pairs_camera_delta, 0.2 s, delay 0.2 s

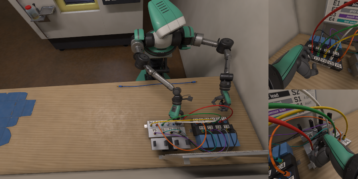R 323 226 870, 54 74 40, -69 66 -29, 0, tips 18 37 107, 19 53 108, 7 46 62, -10 43 55, -22 42 51. L 574 130 896, -47 71 53, -62 -69 38, 12, tips 17 -28 107, 17 -66 108, 7 -44 74, -10 -40 66, -21 -39 60. Base. Camera 1003, -5 -45 -89

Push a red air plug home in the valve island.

R: position x=+2 y=+2 z=+9 thumb thumb_x=+1 thumb_y=+12 thumb_z=-7 index index_x=+2 index_y=-11 index_z=-7 middle middle_x=+0 middle_y=+0 middle_z=+0 ring ring_x=-1 ring_y=+1 ring_z=+0 little little_x=+0 little_y=+0 little_z=+0 | L: position x=+0 y=+0 z=+0 grip=+1 thumb thumb_x=+0 thumb_y=+1 thumb_z=+0 index index_x=+0 index_y=-1 index_z=+1 middle middle_x=+0 middle_y=+0 middle_z=+0 ring ring_x=+0 ring_y=+0 ring_z=-1 little little_x=+1 little_y=+0 little_z=+0 | base forward=+0 left=+0 turn_left=+0.0
